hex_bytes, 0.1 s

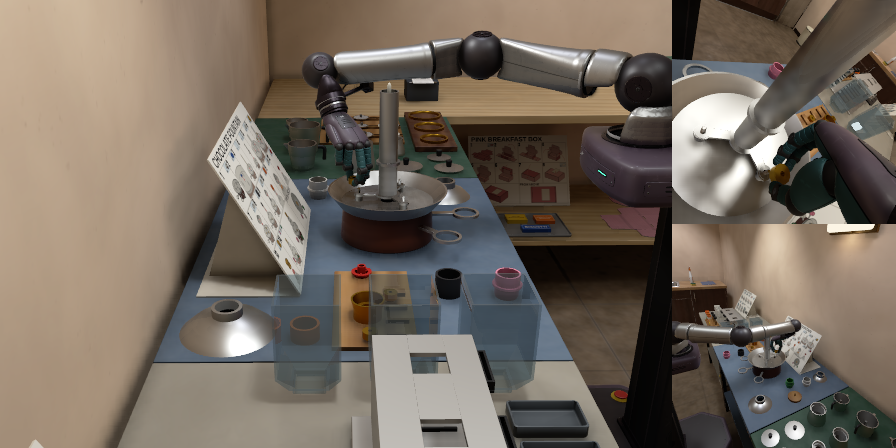R 34 505 1447, 0 100 0, 51 0 -86, 17, tips 15 30 124, 24 62 125, 6 63 125, -10 43 56, -22 42 51. Base. Camera 642, 0 39 92, 100 1 0

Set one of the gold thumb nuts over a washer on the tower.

822810807800800800F87800800800800800800800800800800800800800800800800800800
